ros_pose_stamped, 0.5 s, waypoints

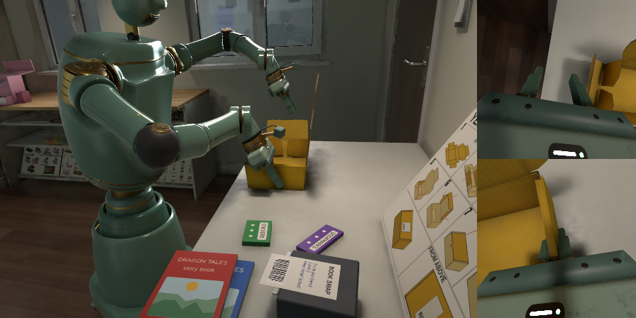R 583 -119 23, 50 0 -87, 0 -100 0, 9. L 582 294 137, 47 -1 -88, -4 -100 -1, 50. Base. Camera 700 -968 440, -25 90 -37, 97 24 -6
right_pose: {position: {x: 0.5834, y: -0.1186, z: 0.0234}, orientation: {x: -0.967, y: -0.002, z: -0.256, w: 0.001}}
right_gripper: {position: 0.0091}
left_pose: {position: {x: 0.5818, y: 0.2939, z: 0.1369}, orientation: {x: 0.969, y: -0.021, z: 0.245, w: 0.002}}
left_gripper: {position: 0.0500}
base: {forward: 0.0000, left: 0.0000, turn_left: 0.000}

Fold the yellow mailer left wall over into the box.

right_pose: {position: {x: 0.5846, y: -0.1185, z: 0.0197}, orientation: {x: -0.964, y: -0.001, z: -0.266, w: 0.002}}
right_gripper: {position: 0.0074}
left_pose: {position: {x: 0.5836, y: 0.2974, z: 0.0810}, orientation: {x: 0.968, y: -0.003, z: 0.252, w: 0.005}}
